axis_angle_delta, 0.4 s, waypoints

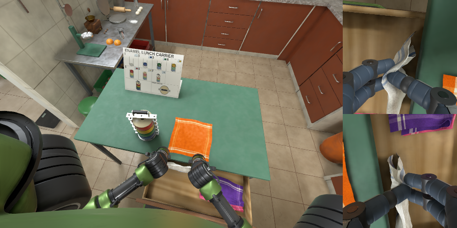R 282 -77 845, -1 0 -100, -100 0 1, 0, tips 0 4 138, 12 13 144, -12 15 145. L 284 99 845, 0 0 -100, 100 0 0, 0, tips 0 -6 139, 12 -15 145, -12 -17 144. Base. Camera 98 14 1670, 52 11 -85, 21 -98 0

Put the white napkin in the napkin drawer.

right position: 0.8 0.0 -2.0; rotation: -0.28 0.14 -0.95 0.2; thumb: 0.0 2.1 -1.5; index: 0.0 -2.1 -1.0; middle: 0.0 -2.4 -1.1
left position: 0.9 0.0 -2.0; rotation: -0.11 0.35 0.93 0.6; thumb: 0.0 -2.4 -1.9; index: 0.0 2.5 -1.2; middle: 0.0 2.3 -1.0
base: 0.0 0.0 0.0
